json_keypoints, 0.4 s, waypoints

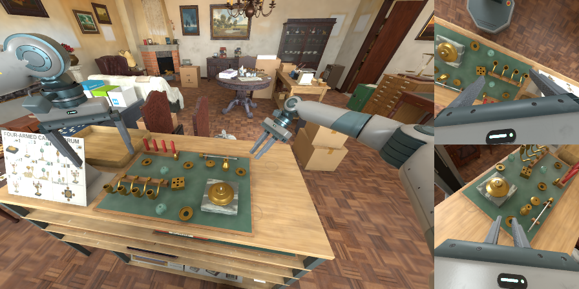R 661 -151 1002, -25 54 -80, 89 46 4, 30. L 458 356 1153, 2 0 -100, -44 90 -1, 128. Base. Camera 143 4 1445, 80 3 -60, 4 -100 0
{"right": {"points": [690.4, -215.8, 1098.2, 638.8, -162.2, 1000.8, 683.0, -139.5, 1002.5]}, "left": {"points": [456.4, 356.0, 1273.1, 426.0, 422.3, 1152.5, 490.6, 289.1, 1153.8]}, "base": [0.0, 0.0, 0.000]}

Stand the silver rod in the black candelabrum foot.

{"right": {"points": [741.0, -177.7, 1021.4, 712.8, -87.8, 943.0, 762.3, -84.6, 944.6]}, "left": {"points": [418.8, 386.8, 1268.8, 381.7, 450.5, 1148.7, 455.4, 322.2, 1149.0]}, "base": [0.0, 0.2, 0.000]}
